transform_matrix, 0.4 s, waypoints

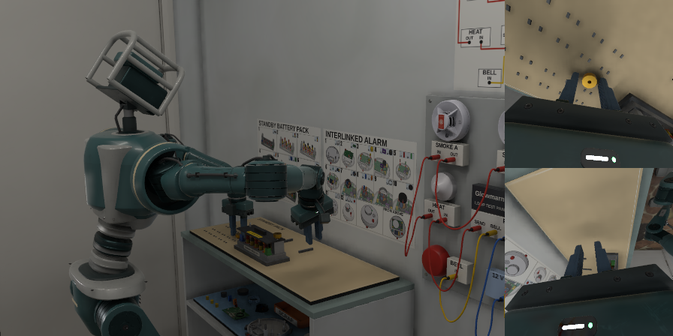R 442 -278 143, 27 32 -91, -96 4 -27, 22. L 460 201 30, 0 0 -100, 34 -94 0, 37. Base. Camera -473 -1561 646, 48 85 -19, 87 -50 -3
right matrix: 0.050 -0.962 0.269 0.442 -0.947 0.040 0.318 -0.278 -0.316 -0.271 -0.909 0.143; gripper: 0.022
left matrix: 0.942 0.337 -0.001 0.460 0.337 -0.942 0.003 0.201 0.000 -0.004 -1.000 0.030; gripper: 0.037
base: 0.000 0.000 0.000

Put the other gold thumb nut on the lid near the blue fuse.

left matrix: 0.942 0.336 0.001 0.460 0.336 -0.942 0.003 0.200 0.002 -0.002 -1.000 0.028; gripper: 0.000
